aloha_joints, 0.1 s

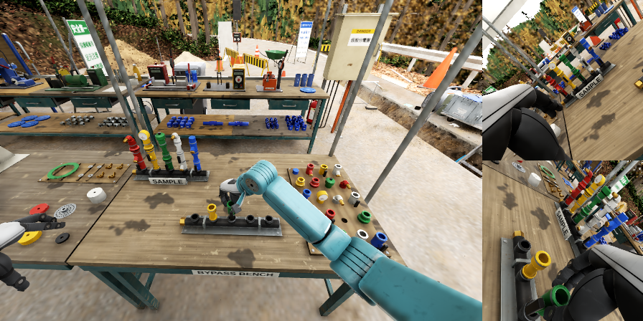R joints 42 10 -40 91 28 -76 8, 529 -32 117, 0 0 -100, 82 58 0, 25, tips 15 25 124, 24 65 126, 7 66 125. L joints 102 111 -110 139 46 -38 41, 373 389 229, 26 -2 -97, -96 10 -26, 96, tips 15 12 123, 21 -106 124, 4 -106 125. Torso joints 366. Base. Head -8 38. Camera 134 -12 620, 78 -11 -61, -14 -99 0
[1.776, 1.929, -1.923, 2.431, 0.809, -0.663, 0.718, 1.00, 0.015, 0.012, 0.123, 0.021, -0.106, 0.124, 0.004, -0.106, 0.125, 0.733, 0.179, -0.692, 1.593, 0.485, -1.333, 0.133, 0.26, 0.015, 0.025, 0.124, 0.024, 0.065, 0.126, 0.007, 0.066, 0.125, 0.366, 0.000, 0.000, 0.000, -0.139, 0.661]

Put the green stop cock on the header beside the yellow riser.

[1.776, 1.930, -1.925, 2.431, 0.807, -0.662, 0.718, 1.00, 0.015, 0.012, 0.123, 0.021, -0.106, 0.124, 0.004, -0.106, 0.125, 0.751, 0.202, -0.736, 1.550, 0.528, -1.287, 0.177, 0.10, 0.016, 0.039, 0.121, 0.023, 0.057, 0.124, 0.006, 0.060, 0.123, 0.367, 0.000, 0.000, 0.000, -0.138, 0.661]
